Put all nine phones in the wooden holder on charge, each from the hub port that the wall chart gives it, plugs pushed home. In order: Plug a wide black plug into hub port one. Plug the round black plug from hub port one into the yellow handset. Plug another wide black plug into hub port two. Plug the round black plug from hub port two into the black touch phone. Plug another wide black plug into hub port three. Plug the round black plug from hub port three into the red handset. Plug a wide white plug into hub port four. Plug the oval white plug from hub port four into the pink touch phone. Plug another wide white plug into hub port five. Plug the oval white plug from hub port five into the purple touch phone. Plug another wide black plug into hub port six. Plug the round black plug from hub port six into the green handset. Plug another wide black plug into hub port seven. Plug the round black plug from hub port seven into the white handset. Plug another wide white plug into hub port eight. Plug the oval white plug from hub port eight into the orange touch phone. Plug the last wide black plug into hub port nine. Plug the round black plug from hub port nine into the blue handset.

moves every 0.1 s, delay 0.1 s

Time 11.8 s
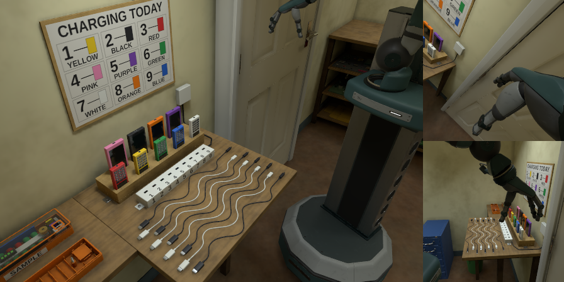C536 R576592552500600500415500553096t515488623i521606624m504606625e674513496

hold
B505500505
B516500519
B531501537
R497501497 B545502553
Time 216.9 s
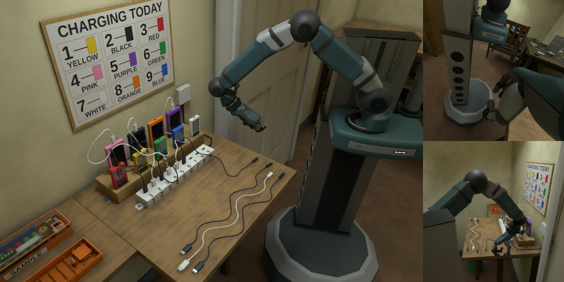C536 R548676511525592532576502435010t518529606i518565607m506543574e577571496

B537500501
B549500501
B556500501
B560500500
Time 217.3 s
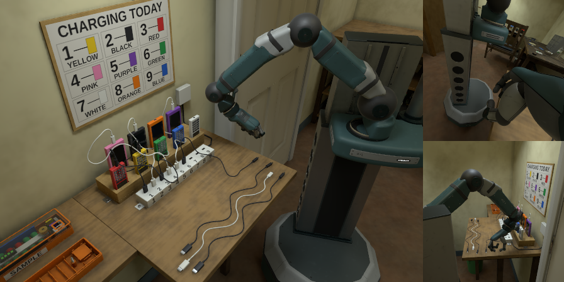C536 R546676500525592532576502435010t518529606i518565607m506543574e574571483

B558500501
B553500501
B542500500
B529500500
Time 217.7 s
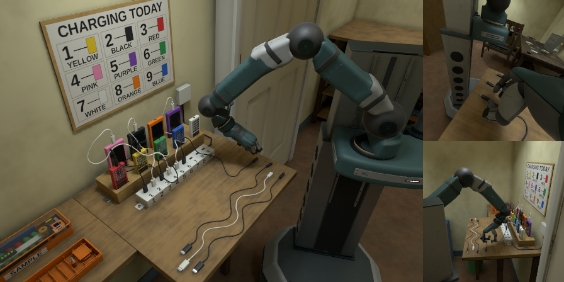C536 R539676473525591532576502435010t518529606i518565607m506543574e568571459

B513500500
hold
hold
hold
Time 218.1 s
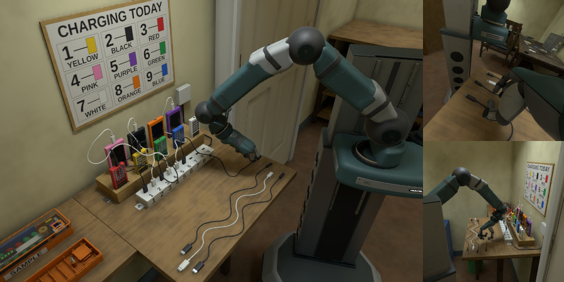C536 R538676466525591532576502435010t518529606i518565607m506543574e567571452

hold
hold
hold
R506509507499502500500
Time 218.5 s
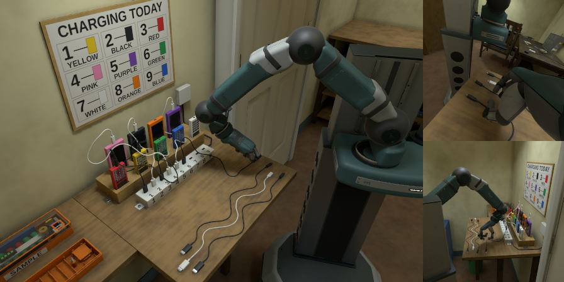C536 R538676466525592532576502435010t518529606i518565607m506543574e567571452

R512519515498503500500
R514522518498503500500
R512519515498503501500
R509515510499503501500
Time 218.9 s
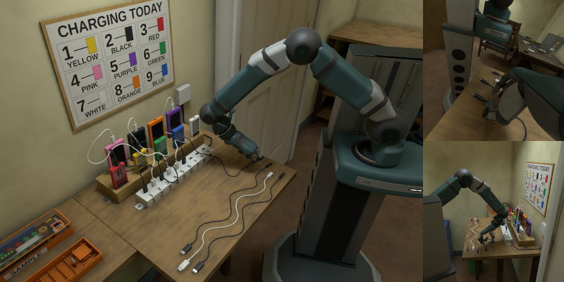C536 R541681470526592529574501433010t518529606i518565607m506543574e566573456

R506512507
R504511504500501500500
R503509502500501500500
R501506501
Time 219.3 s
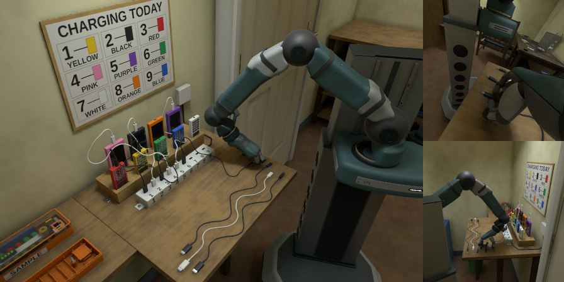C536 R545688475526593527571500430010t518529606i518565607m506543574e565575460

R500504500
R500503500
hold
hold
Rt500505501i500496501
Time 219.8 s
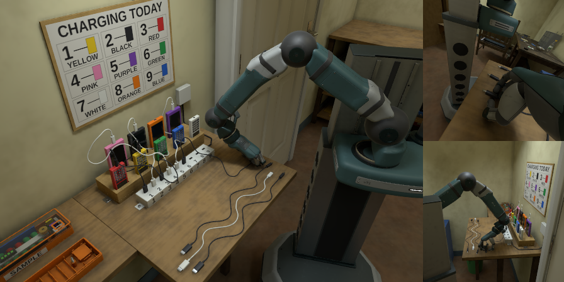C536 R545690475526593527571500430010t518529606i518565607m506543574e565576460

hold
Ri500496500
Ri500495500
Ri500495500
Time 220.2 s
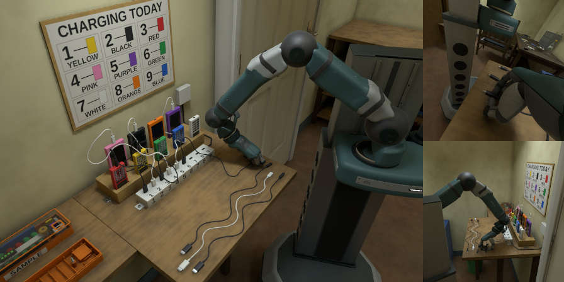C536 R545690475526593527571500430004t518533606i518562608m506543574e565576460

Rt499497500
Rt499496500i501495500
Ri500495500
hold
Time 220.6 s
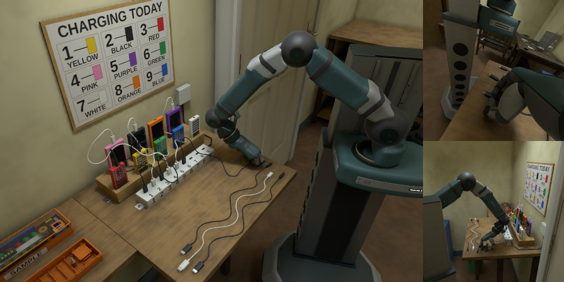C536 R545690475526593527571500430003t518532606i519556607m506543574e565576460

Ri500496500
Rt500502500i500498499m500500499
Rt500506498i501496497m500500497
Rt500508497i501494496
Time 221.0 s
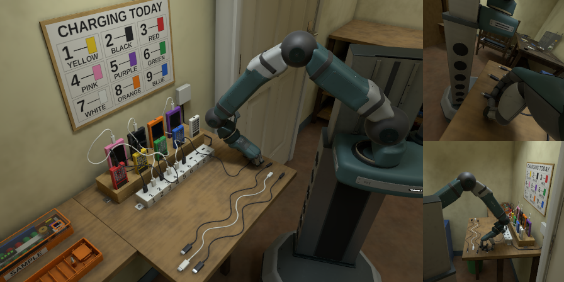C536 R545690475526593527571500430001t518532606i519553607m506543574e565576460

Rm500500497
Rt500507497i502492496m500500497
Rm500500497
Ri501492496m500500497
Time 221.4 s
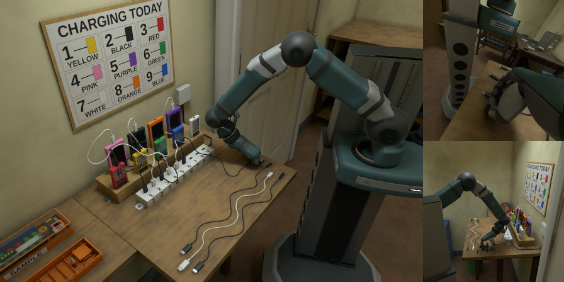C536 R545690475526593527571500430000t519534606i520554608m506543570e565576460

hold
Ri500491495m500500497
hold
R500498500m500500497
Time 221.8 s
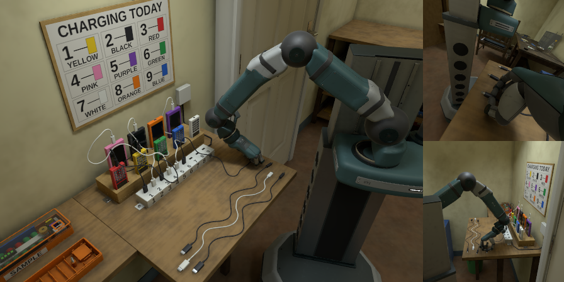C536 R545690475526593527571500430000t519535606i522554608m506543566e565576460

R500493500
R500486499t501506497i495493495m500501498
R500480499t502503498i494495497
R495476499502501503500t502502498i495496497m500501499
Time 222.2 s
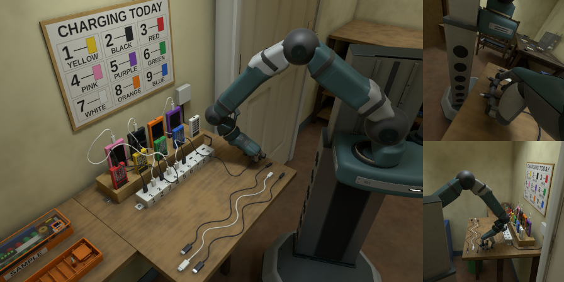C536 R545686475526593527571500430000t517534607i522554608m506544564e566574460

R487474498506502508500
R478476496511505514500
R472479494513507519500i501496498
R468481493513508523500
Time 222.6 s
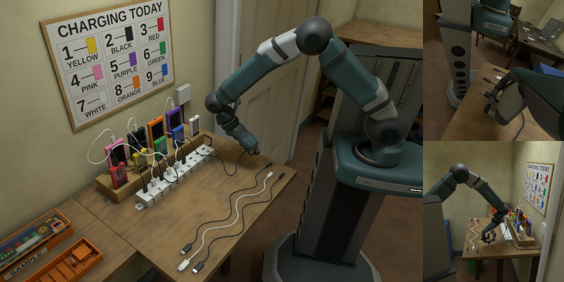C536 R538675474514592536566519427000t519534606i519554608m506545563e572566456

R466482494512510525500
R466482495511511525500t500503498i501495497
R466483496509511526500t500504497i501494496
R466483496507511526500t500505497i501493496
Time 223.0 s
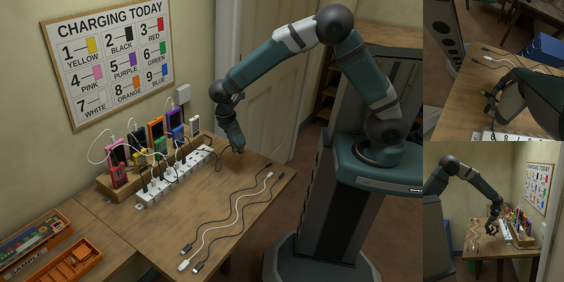C536 R522668472489585552543551425000t519534606i519554608m506545563e581557450

R466483495505512527500t500506497i501492495
R466483495504512527500
R466483494502512527500t500507496
R466484494500512527500
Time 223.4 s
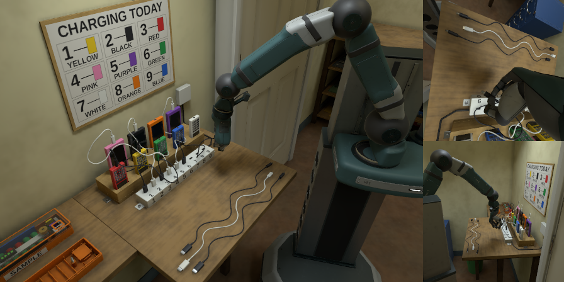C536 R507660470469572561506566425000t519534606i519554608m506545563e588551446

R465484494499512527500
R465484494498511528500
R466485493496510528500
R466485493495509527500
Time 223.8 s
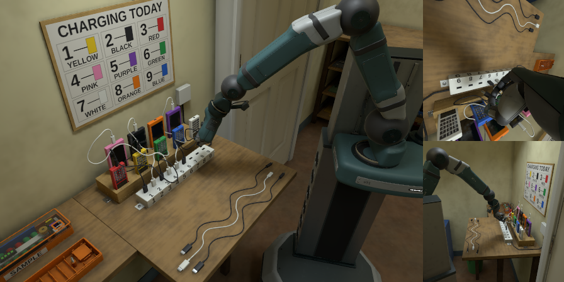C536 R494654469456560566472561426000t519535606i519554608m506545563e592549444

R465485494494509527500
R465485494493508528500
R466485494492507528500
R467486494491506527500
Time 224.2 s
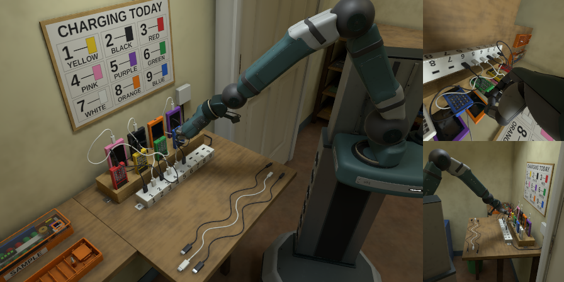C536 R477645467442545568440533427000t519535606i519554608m506545563e589551444

R469489496491504525500
R472494499493503520500
R476501503496502514500
R481507505498502508500
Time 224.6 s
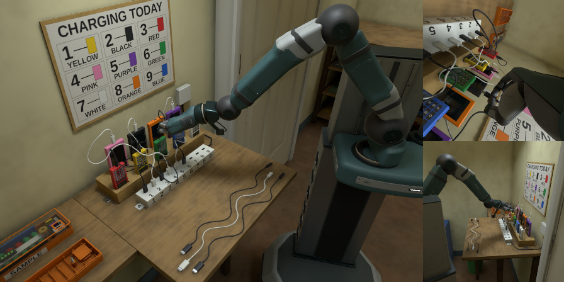C536 R464640466434533567429503429000t519535606i519554608m506545563e582556444

R487509506
R493507504t500505497
R497503502t499502498i501495497m500501499
Rt500501499i501496498m500501500
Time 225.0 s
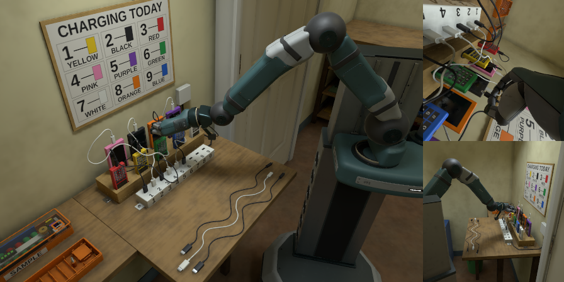C536 R459643468434531568428499430000t519535606i519554608m506545563e576561445

R500500500500500501500t499501499
Rm500500501
Ri501496497
hold
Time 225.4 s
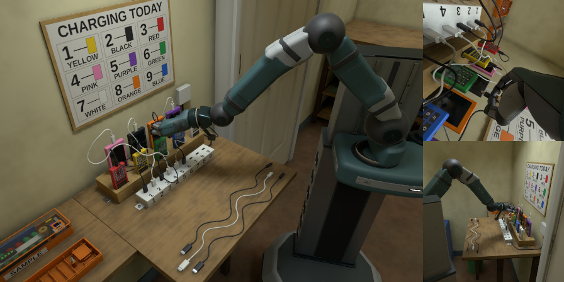C536 R459643468433530568428499430000t518534606i519554608m506545563e575561445

R500502498501499500500
R500506496502499501500
R499509496502499501500
R499510498
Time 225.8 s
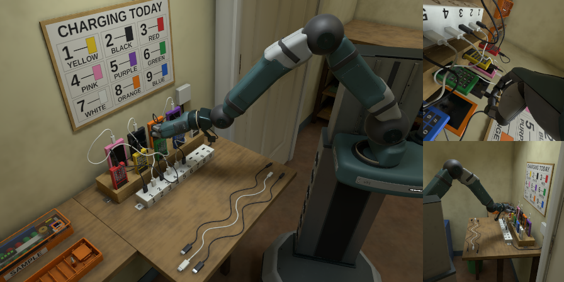C536 R459645467432529568429499430000t518534606i519554608m506545563e574562445

R500510499
R500507500
R500505500
R500505500
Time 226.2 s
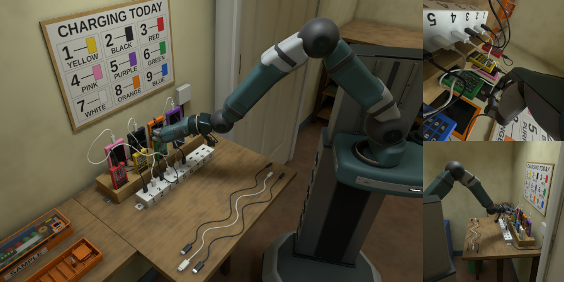C536 R459648467432528568429499429000t518534606i519554608m506545563e572564445

R501505500
R500505500
hold
R500502500t501502498i501495497
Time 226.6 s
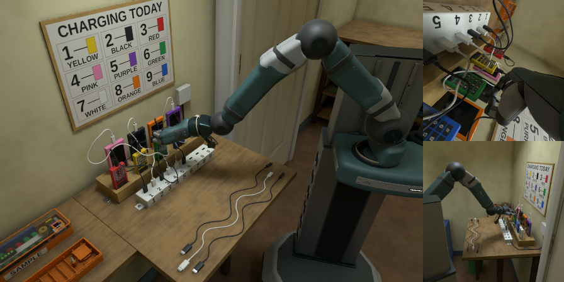C536 R459650467432528568429499429000t518534606i519554608m506545563e571565445

Rt501503498i501494496
Rt501504498i501493496m500500499
Rt501505497i501492495
Rt502511494i502487492m500499500
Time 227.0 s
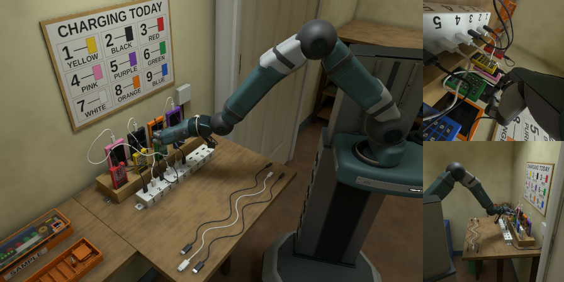C536 R459650467432528568429499429000t518535606i520554608m506545563e571565445

Rt502517490i503482487
R500503500t503518489i504481486
R500506500t503520488i504480485
R500509500m500501500
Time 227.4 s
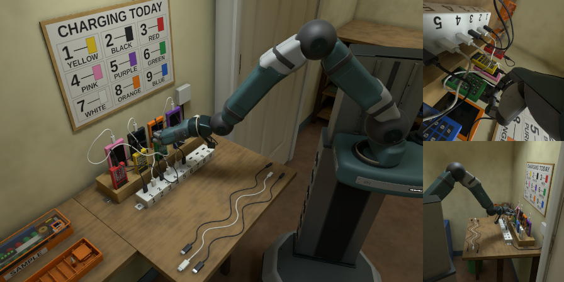C536 R459651467432528568429499429000t517535606i519553608m506544563e571565445

R501511500
R501511501
R501510502
hold
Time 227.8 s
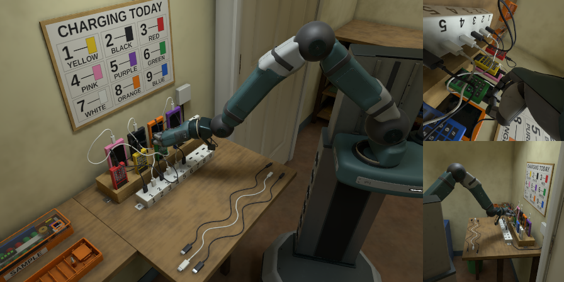C536 R459653467432528568429499429000t516535606i519554609m506545563e570566446

hold
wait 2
R500503501
R500502501
R500504501
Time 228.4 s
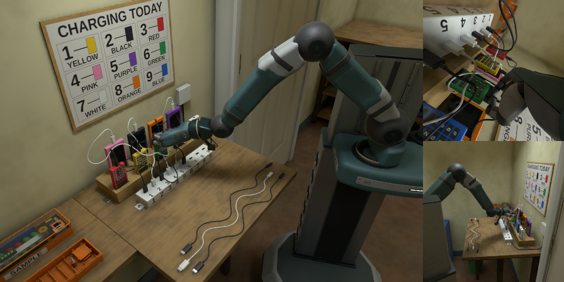C536 R459653467432528568429499430000t516535606i519553609m506545563e570566446

R500507500
R500510501
R501513501
R501513502
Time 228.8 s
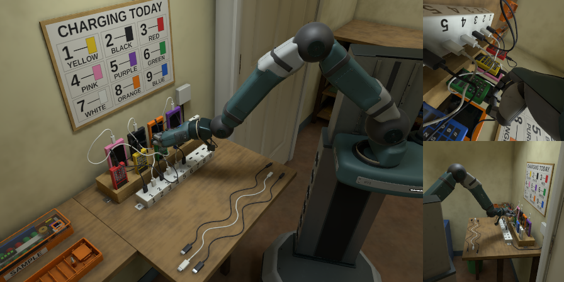C536 R459653467432527568429499430000t515536606i519554609m506545563e569567446

hold
hold
hold
R501506502t503510495i502489493
R501503502t500499500i500499500
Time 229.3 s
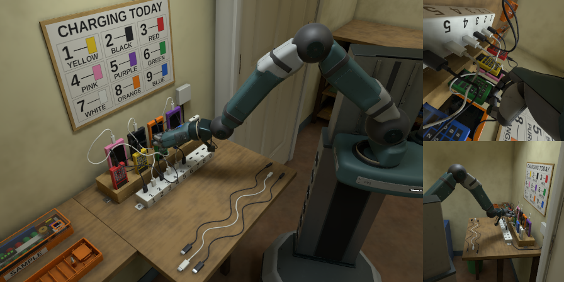C536 R459654467432528568429499430000t515536606i519554609m506545563e569567446

R500502502501500499500t500498500i500502500
R500502501t500495500i500504500
Rt500492501i499510499m500499503
Rt502494501i499511499m500499506
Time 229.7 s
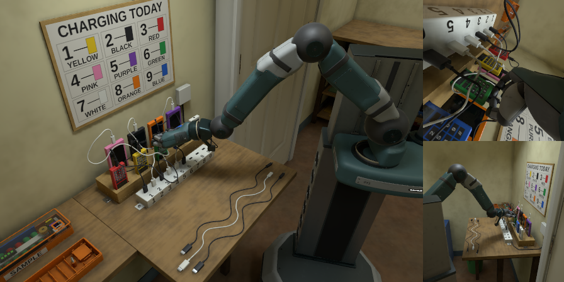C536 R459654468433528568429500430002t514533606i519556609m506545563e569567446

Rt503499501i499506499m500498508
R500500500m500499507
Ri500498500m500500505
hold
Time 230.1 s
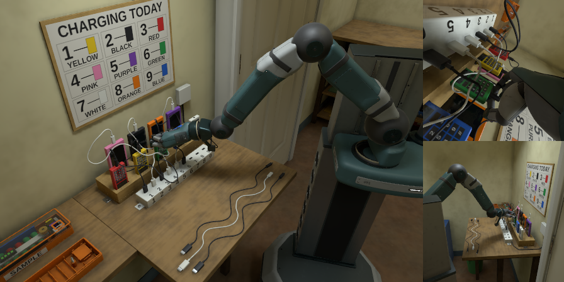C536 R459654468432528568429500430010t517529607i518565608m506543572e569567446

Rt500498500i499502500
R508495493500499500500t500495500i499505500m500500501
R520488484499498500500
R526486475493498499500
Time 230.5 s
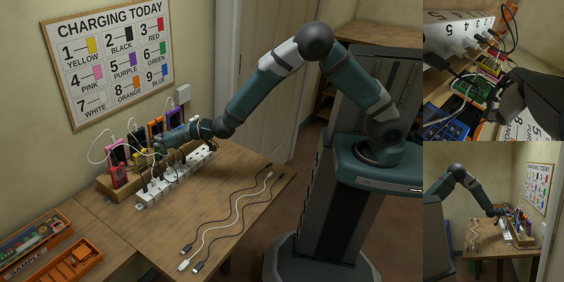C536 R461653466432528568430500429014t517527607i517567608m506544574e570566446

R526490469483500498500
R520498468476502496500
R515504469473503495500
R512508470472504494500
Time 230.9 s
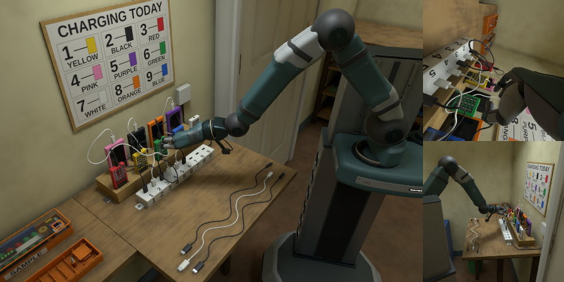C536 R471651453433547558429484431016t517525607i517569608m506543574e579558441

R511509471472505494500
R511508470472506494500
R511508470472507493500
R511509470472507493500
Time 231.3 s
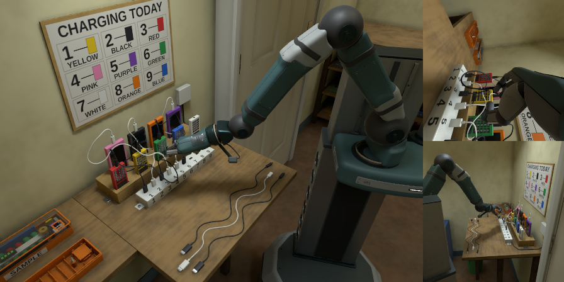C536 R476655440442572539422466448016t517525607i517569608m506543574e582555438

R511510471473508492500
R511510470473508492500
R511509470474509492500
R511510470474510491500
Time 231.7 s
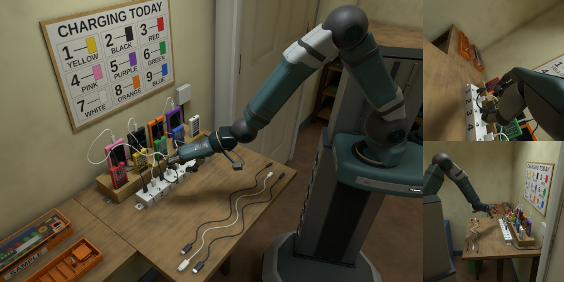C536 R481660427455588513413459473016t517525607i517569608m506543574e583554435

R511510470474511490500
R512511469475511490500
R512511470476511490500
R512512469476512490500
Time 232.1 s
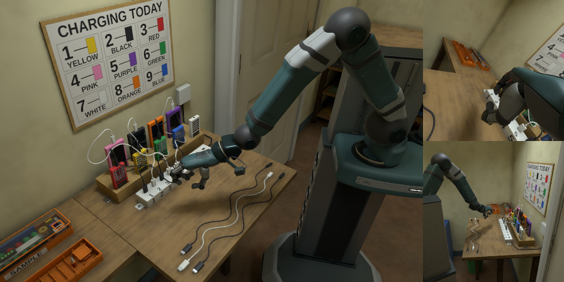C536 R487665414468593485405467502016t517525607i517569608m506543574e583555432

R512512469476513489500
R511512470478513489500
R510513471480512490500
R507515474485509492500
